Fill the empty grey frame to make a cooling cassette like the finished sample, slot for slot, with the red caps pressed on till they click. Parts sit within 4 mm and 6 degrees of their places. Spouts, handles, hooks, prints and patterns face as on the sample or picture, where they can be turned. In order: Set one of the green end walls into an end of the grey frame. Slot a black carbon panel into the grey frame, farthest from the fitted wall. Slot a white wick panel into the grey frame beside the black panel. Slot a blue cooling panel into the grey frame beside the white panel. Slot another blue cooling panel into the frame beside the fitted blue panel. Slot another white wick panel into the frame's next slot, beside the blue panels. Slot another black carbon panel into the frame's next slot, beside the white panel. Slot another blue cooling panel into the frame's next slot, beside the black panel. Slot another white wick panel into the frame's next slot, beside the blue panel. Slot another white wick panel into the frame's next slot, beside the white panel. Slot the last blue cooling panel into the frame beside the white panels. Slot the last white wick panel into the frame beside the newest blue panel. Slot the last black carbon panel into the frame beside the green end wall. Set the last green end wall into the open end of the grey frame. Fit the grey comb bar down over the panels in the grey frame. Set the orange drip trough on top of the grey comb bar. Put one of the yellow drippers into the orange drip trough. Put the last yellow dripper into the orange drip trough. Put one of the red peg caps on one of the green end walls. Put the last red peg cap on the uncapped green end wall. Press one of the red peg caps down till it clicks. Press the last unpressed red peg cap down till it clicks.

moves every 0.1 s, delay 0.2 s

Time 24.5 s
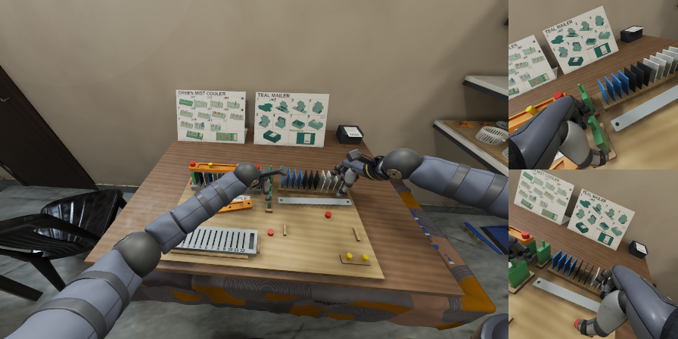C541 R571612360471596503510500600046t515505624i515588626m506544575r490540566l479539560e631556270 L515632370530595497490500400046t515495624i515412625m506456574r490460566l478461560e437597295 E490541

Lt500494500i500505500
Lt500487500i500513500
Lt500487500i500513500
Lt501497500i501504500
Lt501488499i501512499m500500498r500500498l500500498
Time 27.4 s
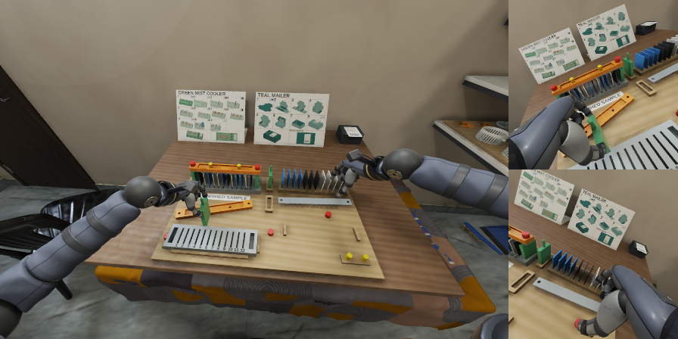C541 R571612359471596503510500600046t515505624i515588626m506544575r490540566l479539560e631556269 L454622345530595498491500400033t515485624i515421625m506455562r490458556l478458551e383595265 E490541

L455499481
L469505487499500500500
L484510493
L494509498
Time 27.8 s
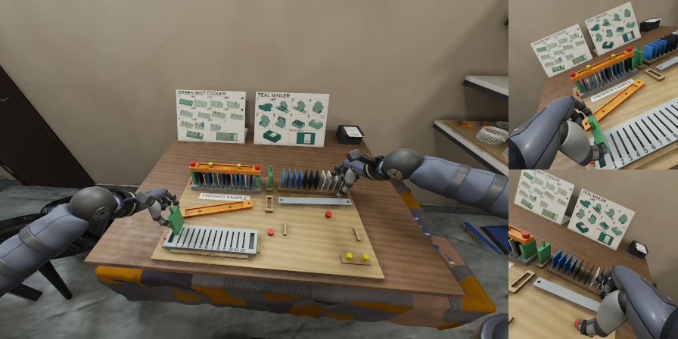C541 R571612359471596503510500600046t515505624i515588626m506544575r490540566l479539560e631556270 L433621336530595498491500400033t515485624i515421625m506455562r490458556l478458551e370586248 E490541

hold
hold
hold
L500501499
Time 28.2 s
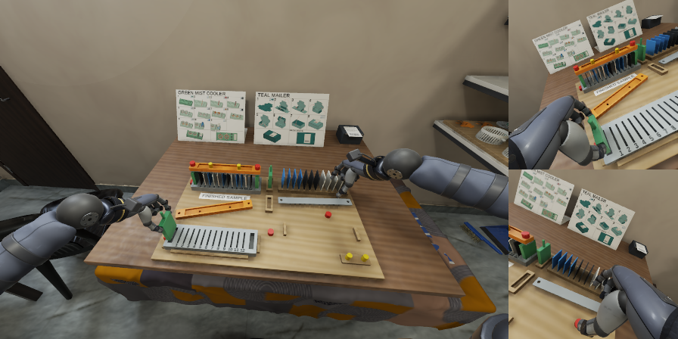C541 R571612359471596503510500600046t515505624i515588626m506544575r490540566l479539560e631556269 L429624334530595497491500400033t515485624i515421625m506455562r490458556l478458551e368585244 E490541

L501503499
L501505499
L501505499
L500505499
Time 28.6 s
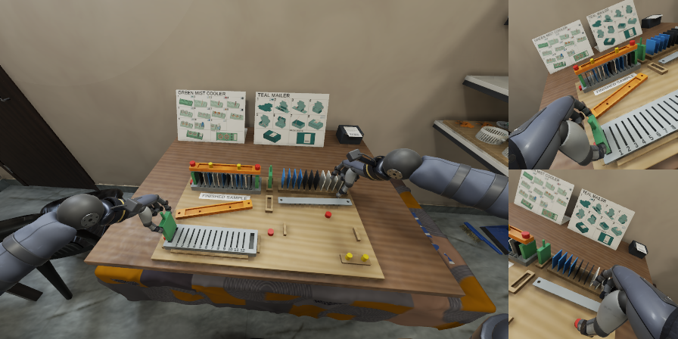C541 R571612359471596503510500600046t515505624i515588626m506544575r490540566l479539560e631556269 L429625334530595497491499400033t515485624i515421625m506455562r490458556l478458551e368585244 E490541

L500506500
L500506500
L500506500
L499505500500501499500
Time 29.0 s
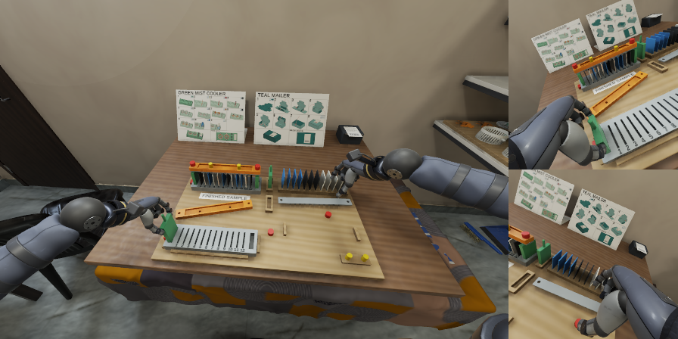C541 R571612359471596503510500600046t515505624i515588626m506544575r490540566l479539560e631556270 L429627334530595497491500400033t515485624i515421625m506455562r490458556l478458551e369586244 E490541

L499505500
L499505500
L500506500
L500505500
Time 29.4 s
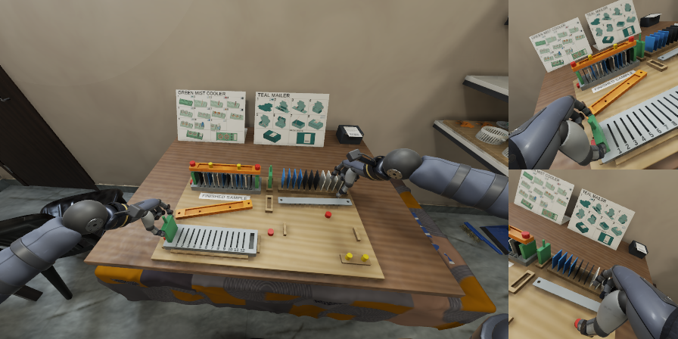C541 R571612359471596503510500600046t515505624i515588626m506544575r490540566l479539560e631556269 L429629334531595497490499400033t515485624i515421625m506455562r490458556l478458551e369587243 E490541

L500503499
hold
L500500500
hold
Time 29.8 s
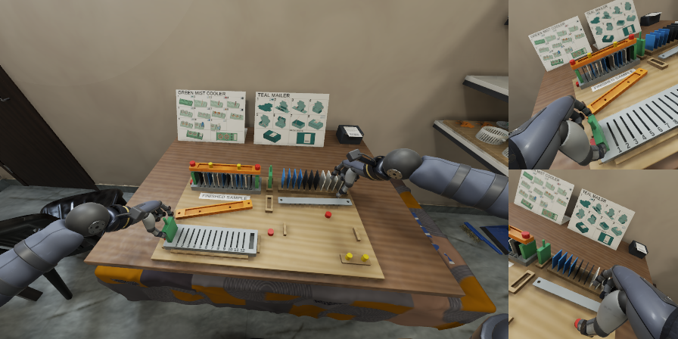C541 R571612359471596503510500600046t515505624i515588626m506544575r490540566l479539560e631556269 L429632334531595496490499400033t515485624i515421625m506455562r490458556l478458551e369587243 E490541

R499500502 Lt502479496i502521496
R497502508 Lt500494500i500506500
R493504517500500501500e494501517 Lt500501500i500499500
R488507529 Lt500502500i500498500
R484509538501500501500 Lt500503500i500497500
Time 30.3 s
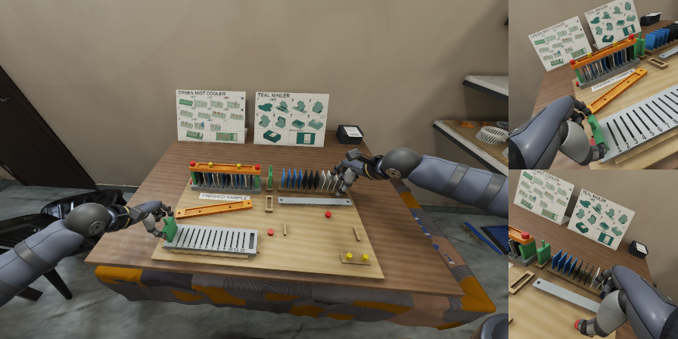C541 R570612361471596503510500600046t515505624i515588626m506544575r490540566l479539560e631557271 L429632334531595497490500400033t515486624i515420625m506455562r490458556l478458551e369587243 E490541

R482512543 Lt500504500i500496500m500500501r500500501
R482512544500500501500 Lt500509500i500492500m500501505r500502503l500500503
R482513544 Lt500506500i500495500m500502507r500502506l501502505
R484516540501501501500 Lm500502507r500501504l501503504
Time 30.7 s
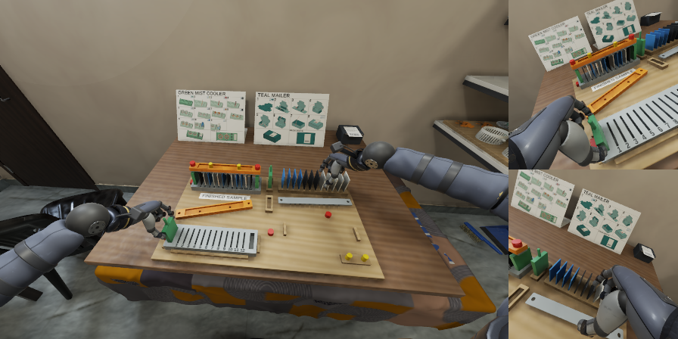C541 R565616373469595503510500600046t515505624i515588626m506544575r490540566l479539560e624560285 L429632334531595497490500400038t515489624i515417625m506455562r490458556l478458551e369587243 E490541

R489524528501501502500 Lm500500506r500500503l501502504
R494530515 L500497500m500500505r500500502l500501503
R499527505e493508505 L500490499r500500502
R501518501 L500482499501501500500r500500502l500500502
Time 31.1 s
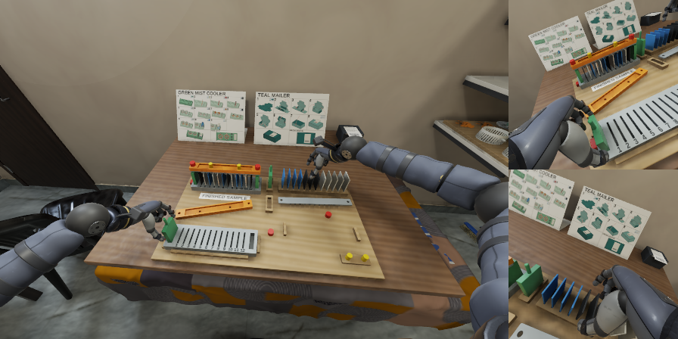C541 R558622391468595503510501600046t515505624i515588626m506544575r490540566l479539560e613565298 L429632334531595497490499400046t515496624i515412626m506457570r490460561l479460556e369587243 E490541

R500509500 L497472496504505499500r500500502
L492466492506509498500r500500502
L483471483507512497500
L474482474508513497500r500500501
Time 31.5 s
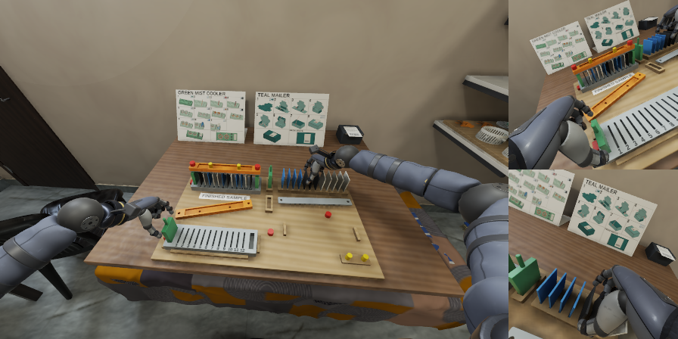C541 R557632394467594503510500599046t515505624i515588626m506544575r490540566l479539560e611568300 L428624334531595498487502401047t515496624i515412626m506457574r490460564l478461559e367584242 E490541

L468496468508513497500
L467507467508512497500
L469516470508512498500
L473523474508512498500
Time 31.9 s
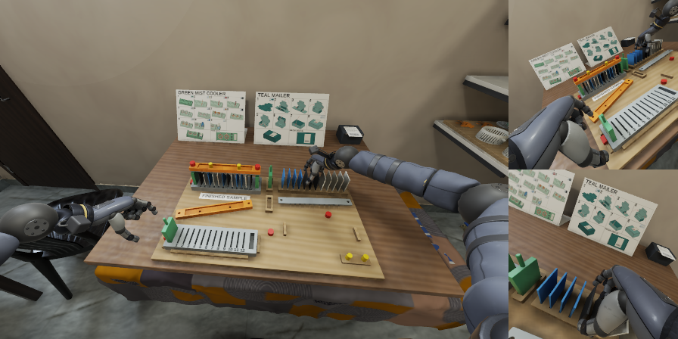C541 R557632394467594503510500599046t515505624i515588626m506544575r490540566l479539560e611568300 L421616326534594502472512405047t515496624i515412626m506457574r490460566l478461559e361571228 E490541

L479532481508512497500e502504488
L485538487508512497500e504523494
R500500500 L492535491506510498500
L497524496504507499500
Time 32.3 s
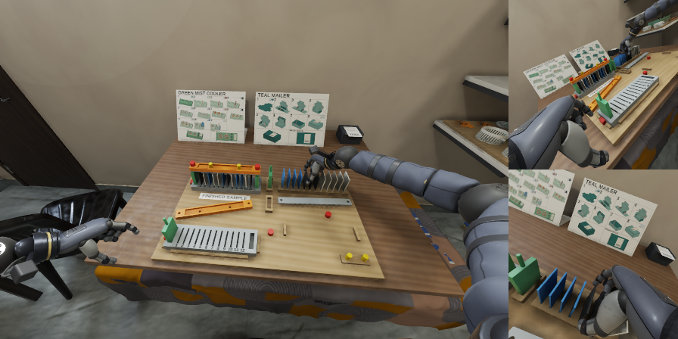C541 R557632394467594503510500599046t515505624i515588626m506544575r490540566l479539560e611568300 L407626314539592507455526414047t515496624i515412626m506457574r490460566l478461559e360563218 E490541

L500513498502504500500
hold
hold
hold
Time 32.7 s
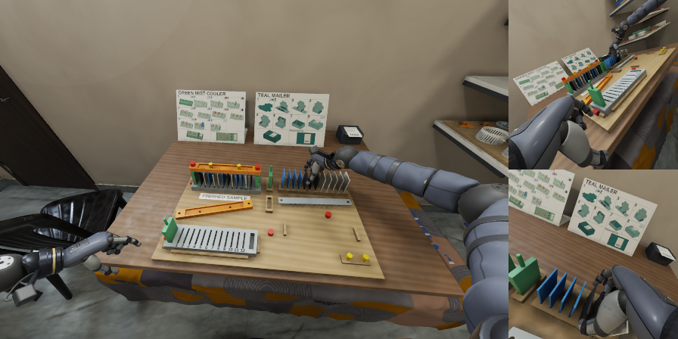C541 R557632394467594503510500599046t515505624i515588626m506544575r490540566l479539560e611568300 L405637311542590509447532421047t515496624i515412626m506457574r490460566l478461559e362573217 E490541

Rt500504500i499498500
Rt500512500i499489500
Rt500512500i500489500
Rt500500501i500499500
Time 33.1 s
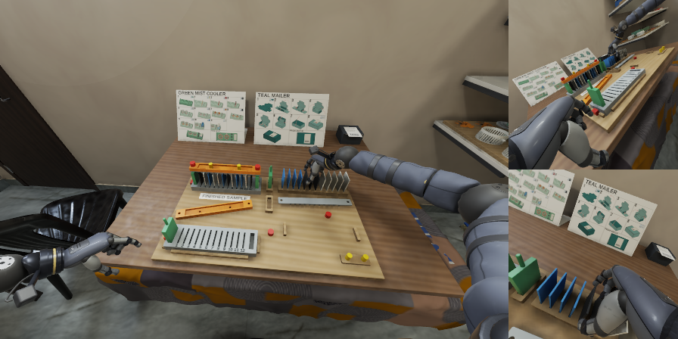C541 R557632394467594503510500599044t515507624i515587626m506544575r490540566l479539560e611568300 L405637311542590509447532422047t515496624i515412626m506457574r490460566l478461559e362573217 E490541

Rt501503500i501498500m500500499r500500499l500500499
Rt501508499i501493499m500500497r500500497l500500497
Rt501512499i501490499
Rt500510499i501490499m500500497r500500497l501500497
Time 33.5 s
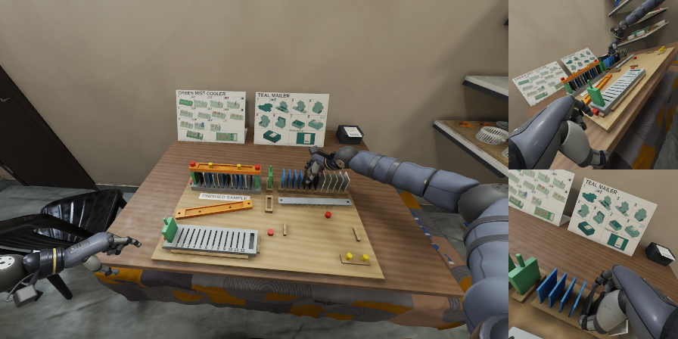C541 R557632394467594503510500599035t515513625i515581626m506544574r490540566l479539559e611568300 L405637311542590509447532422047t515496624i515412626m506457574r490460566l478461559e362573217 E490541

Rt500513499i501488499m500500497r500500497l501501498
Rm500500497r500500497l501501498
Rm500500497r500500497l500500498
R500499500m500500497r500500497l500500498
R500492500
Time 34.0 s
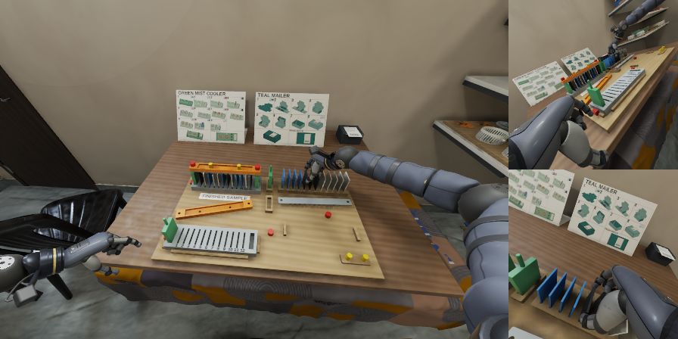C541 R557633394467594503510500599033t515514625i515580626m506544569r490540561l479540555e611568300 L405637311542590509447532422047t515496624i515412626m506457574r490460566l478461559e362573217 E490541

R501482500m501500497r500501497l500501498
R502468500
R501458499m500500497l500501498
R499454491m500501498r499501499
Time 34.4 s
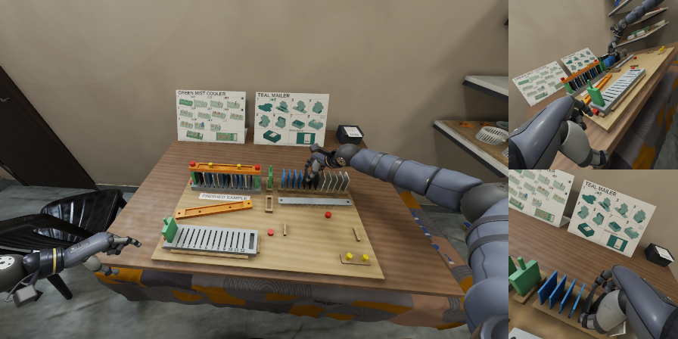C541 R557630394467594503510500599033t515514625i515580626m506544567r491540559l479540553e612567299 L405637311542590509447532422047t515496624i515412626m506457574r490460566l478461559e362573217 E490541

R497457482500500499500
R491472468
R485489456t501512498r500502499e515492483
R476502454e511497486
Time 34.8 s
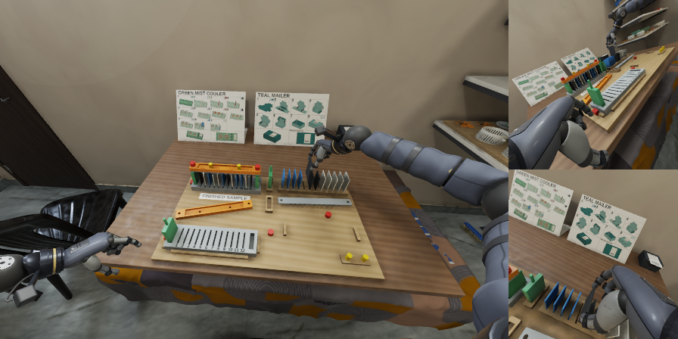C541 R557613391467594504510500599033t515514625i515580626m506545563r490541557l478541551e616561296 L405637311542590509447532422047t515496624i515412626m506457574r490460566l478461559e362573217 E490541

R468505459e504499495
R461507463499499499500e497503504
R458507465e491505511
R457505467
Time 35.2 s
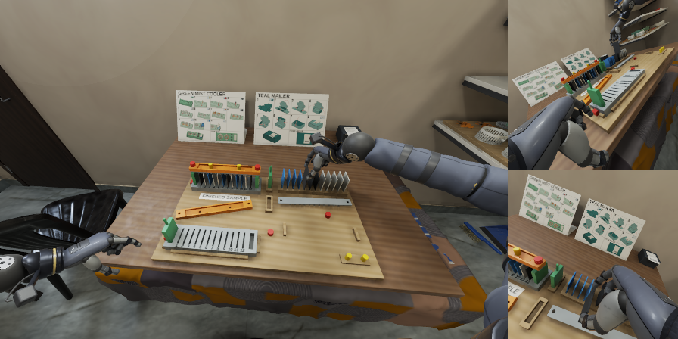C541 R547609372468595504511499599033t515514624i515580626m507545563r490543556l478541551e620559291 L405637311542590509447532422047t515496624i515412626m506457574r490460566l478461559e362573218 E490541

R458506467
R458506466
R458506466
R458506466499500499500e472508525
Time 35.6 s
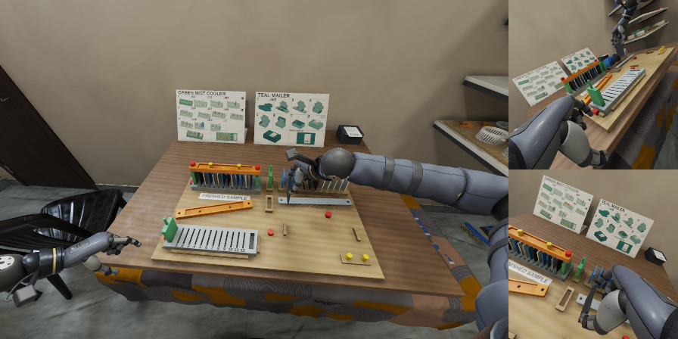C541 R529611358469595503510500599033t515514624i515580626m507545563r490543556l478541551e615561296 L405637311542590509447532422047t515496624i515412626m506457574r490460566l478461559e362572217 E490541

R458505467
R458505467
R458507466
R461512469e456515521
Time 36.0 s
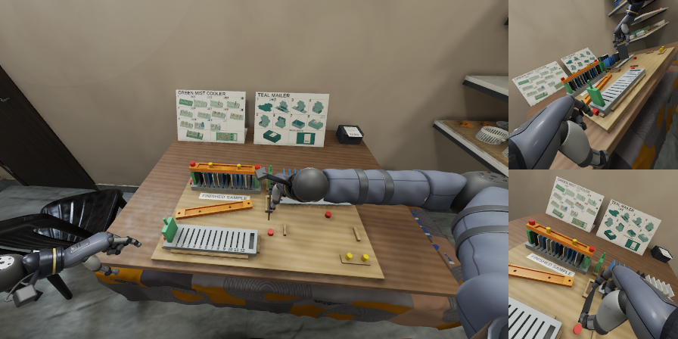C541 R511614343470595503510500599033t515514624i515580626m507545563r490543556l478541551e604566307 L405637311542590509447532422047t515496624i515412626m506457574r490460566l478461559e362572217 E490541

R466517473500500499500
R478520482
R490521491
R498513498
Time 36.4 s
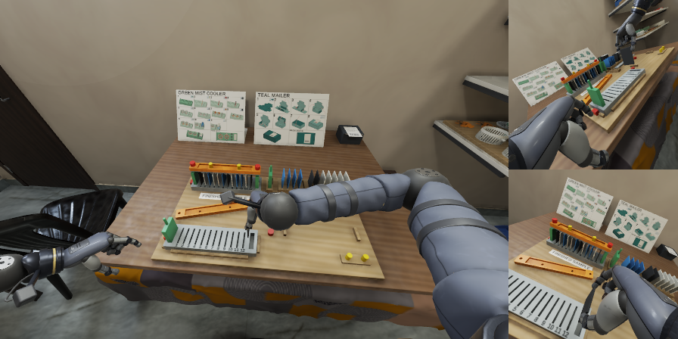C541 R494619331470595503510500599033t515514624i515580626m507545563r490543556l478541551e586572316 L405637311542590509447532422047t515496624i515412626m506457574r490460566l478461559e362572217 E490541

R501505500
hold
hold
hold
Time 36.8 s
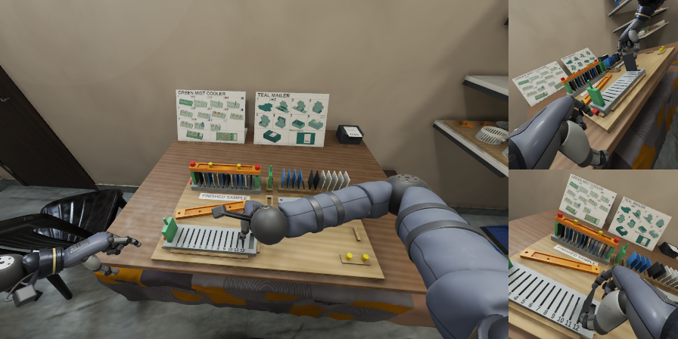C541 R491624328470595503510500599033t515514624i515580626m507545563r490543556l478541551e583577316 L405637311542590509447532422047t515496624i515412626m506457574r490460566l478461559e362572217 E490541

R501501500
R501503500500500501500
R500505499
R500505499
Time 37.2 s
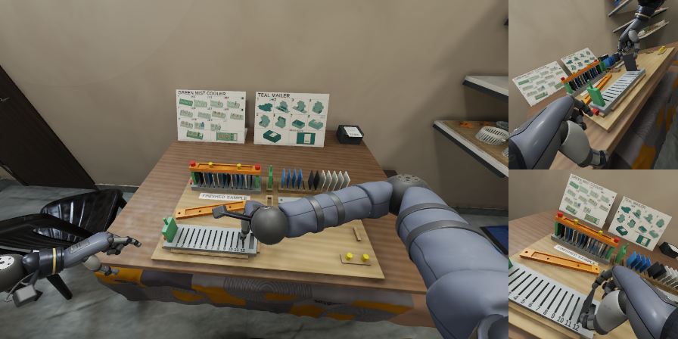C541 R492624328470595503510500599033t515514624i515580626m507545563r490543556l478541551e583577316 L405637311542590509447532422047t515496624i515412626m506457574r490460566l478461559e362572217 E490541

R500505500
R500506500
R500506500t502512499
R500506500
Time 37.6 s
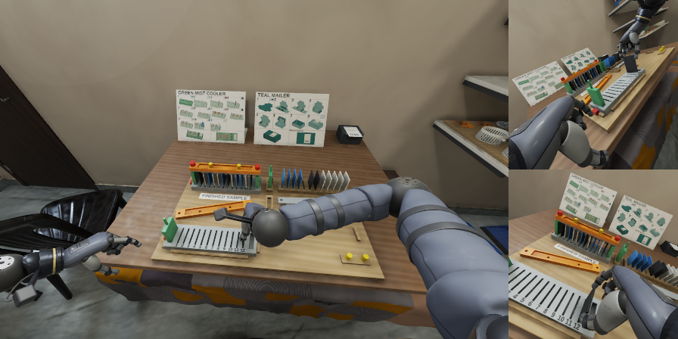C541 R492627328470595503510500599033t515514624i515580626m507545563r490543556l478541551e584578315 L405637311542590509447532422047t515496624i515412626m506457574r490460566l478461559e362572217 E490541

R500506500
R500506499e500498501
R500505500e500498501
R500505500e501502499
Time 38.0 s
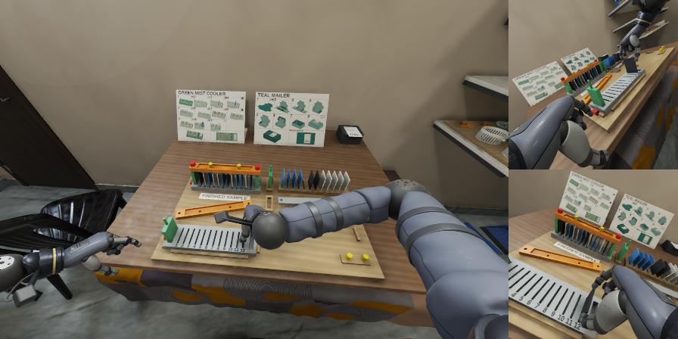C541 R492629328470595503510500599033t516514624i515580626m507545563r490543556l478541551e583580315 L405637311542590509447532422047t515496624i515412626m506457574r490460566l478461559e362572217 E490541

R500505500
hold
hold
hold
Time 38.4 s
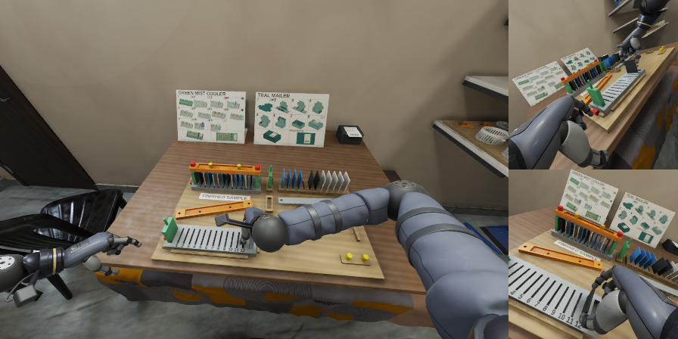C541 R492632328470595503510500599033t516514624i515580626m507545563r490543556l478541551e583580315 L405637311542590509447532422047t515496624i515412626m506457574r490460566l478461559e362573217 E490541

Rt500506500i500494500
Rt501500500i500499500
R501499500t500499500i500501500
Rt500497500i500503500
Rt500497500i500504500
Rt499492500i500507500m500499503r500499502l500499501
Ri500505500m500499506r500497503l500498505
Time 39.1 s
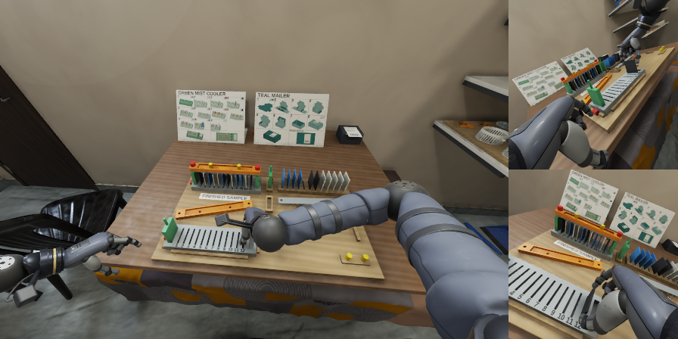C541 R492632328470595503510500599036t516512625i515582626m507545563r490543556l478541551e584580315 L405637311542590509447532422047t515496624i515412626m506457574r490460566l478461559e362573217 E490541

Rm500500506r500498506
Rm500500506r500499504
Rm500500505
R500495499r500500502l501500502
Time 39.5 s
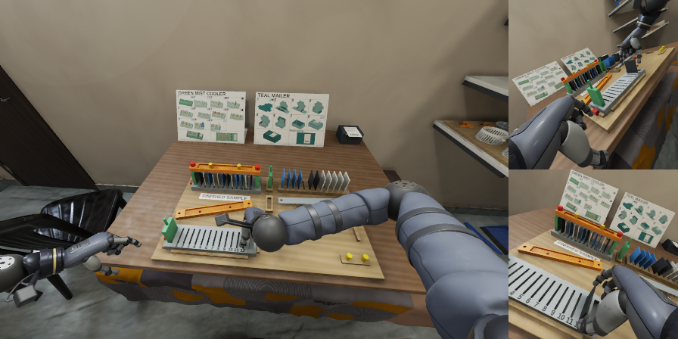C541 R492632328470595503510500599046t516505625i515588626m507544567r490541558l478540554e584580315 L405637311542590509447532422047t515496624i515412626m506457574r490460566l478461559e362573217 E490541

R500486499t500501500m500500502
R505482504r500500502
R515484512r500500502l500500502
R527488521r500500502
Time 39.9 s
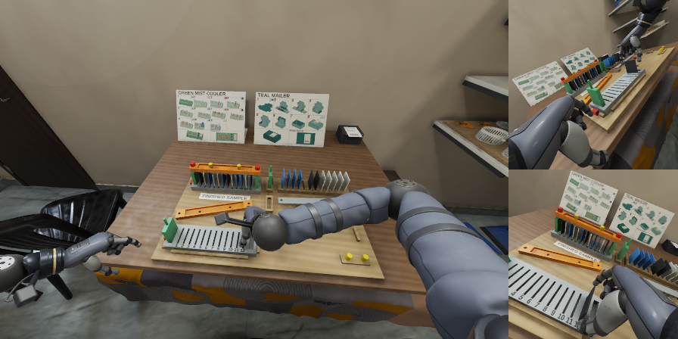C541 R492629328470595503510500599047t515504625i515589626m507544573r490540563l479539557e583579315 L405637311542590509447532422047t515496624i515412626m506457574r490460566l478461559e362573217 E490541

R537493529r500500502l500500502e541482484
R542497533e543481480
R543498534500500501500m500500501e540483477
R543498534
